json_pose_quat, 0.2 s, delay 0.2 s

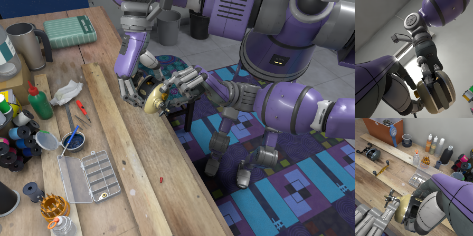R 453 -292 201, -9 50 -86, 82 -45 -35, 37, tips 18 26 123, 24 75 125, 4 82 126, -10 43 56. L 462 -252 214, 72 -66 -20, -3 27 -96, 14, tips 15 -26 124, 15 -67 126, 6 -44 69, -10 -42 62. Camera 821 -125 579, -63 -18 -75, -34 94 6
{"right": {"position": [0.453, -0.292, 0.201], "rotation": [0.251, -0.846, -0.462, -0.082], "gripper": 0.037, "thumb": [0.018, 0.026, 0.123], "index": [0.024, 0.075, 0.125], "middle": [0.004, 0.082, 0.126], "ring": [-0.010, 0.043, 0.056]}, "left": {"position": [0.462, -0.252, 0.214], "rotation": [0.306, -0.247, 0.735, -0.552], "gripper": 0.014, "thumb": [0.015, -0.026, 0.124], "index": [0.015, -0.067, 0.126], "middle": [0.006, -0.044, 0.069], "ring": [-0.010, -0.042, 0.062]}}

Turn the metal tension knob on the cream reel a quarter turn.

{"right": {"rotation": [0.251, -0.846, -0.463, -0.083], "gripper": 0.022, "thumb": [0.021, 0.051, 0.115], "index": [0.022, 0.061, 0.123], "middle": [0.005, 0.060, 0.119]}, "left": {"position": [0.464, -0.253, 0.215], "rotation": [0.270, -0.279, 0.772, -0.503], "gripper": 0.013, "thumb": [0.015, -0.026, 0.125], "index": [0.015, -0.066, 0.126], "middle": [0.006, -0.043, 0.074], "ring": [-0.010, -0.040, 0.066]}}
